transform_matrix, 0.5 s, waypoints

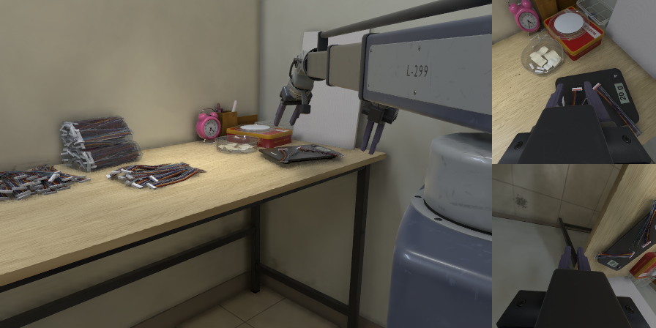R 525 -444 807, 33 -19 -93, 93 21 29, 12. L 793 -408 854, 61 -31 -73, -46 -89 0, 41. Camera -26 539 1040, 70 -67 -25, -69 -72 0
right matrix: -0.146 0.934 0.326 0.525 0.959 0.215 -0.186 -0.444 -0.243 0.286 -0.927 0.807; gripper: 0.012
left matrix: 0.649 -0.456 0.609 0.793 -0.334 -0.890 -0.310 -0.408 0.683 -0.003 -0.730 0.854; gripper: 0.041

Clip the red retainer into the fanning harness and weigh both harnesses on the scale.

right matrix: -0.146 0.934 0.325 0.525 0.959 0.214 -0.185 -0.444 -0.243 0.285 -0.927 0.808
left matrix: 0.650 -0.456 0.608 0.739 -0.335 -0.890 -0.309 -0.362 0.682 -0.003 -0.731 0.854
